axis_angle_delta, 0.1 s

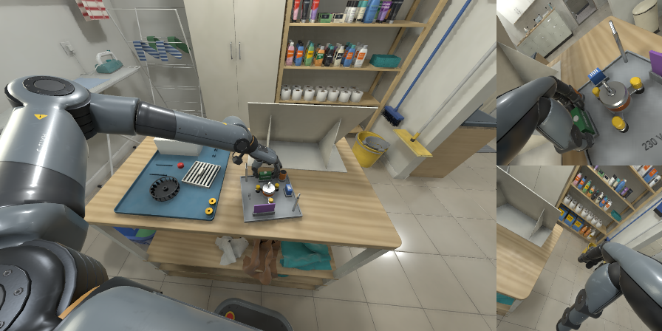R 380 -419 372, 1 0 -100, 100 0 1, 96, tips 17 -13 122, 29 106 123, 6 107 125, -18 107 121. L 551 62 41, 2 -1 -100, -33 94 -2, 46, tips 17 -14 123, 26 -77 125, 6 -78 125, -14 -43 56. Base. Head 15 45. Camera 129 20 512, 68 18 -71, 25 -97 0

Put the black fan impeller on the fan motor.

right position: 0.0 0.0 0.0; thumb: 0.0 0.0 0.0; index: 0.0 0.0 0.0; middle: 0.0 0.0 0.0; ring: 0.0 0.0 0.0
left position: 0.0 0.0 0.0; gripper: 5.1; thumb: 0.0 0.1 0.0; index: 0.0 -0.3 0.0; middle: 0.0 -0.3 0.0; ring: 0.0 0.0 0.6
base: 0.0 0.0 0.0
